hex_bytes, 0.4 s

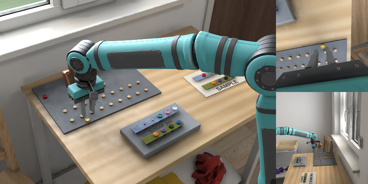R -135 865 927, 0 100 0, -80 0 -59, 25. Base. Camera 923, 3 64 77, 100 -4 0

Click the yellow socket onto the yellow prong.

80180B841800800800C6D800800800
